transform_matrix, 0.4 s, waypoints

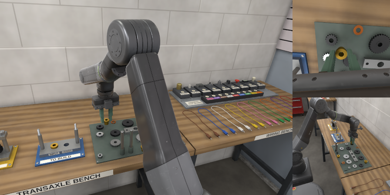R 627 71 58, 0 0 -100, 12 -99 0, 27. Base. Camera -138 215 564, 82 -36 -45, -38 -92 6
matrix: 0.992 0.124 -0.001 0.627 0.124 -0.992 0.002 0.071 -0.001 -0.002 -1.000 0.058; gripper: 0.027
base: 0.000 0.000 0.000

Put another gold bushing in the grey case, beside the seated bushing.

matrix: 0.823 0.568 -0.001 0.612 0.568 -0.823 -0.003 0.185 -0.002 0.002 -1.000 0.092; gripper: 0.001
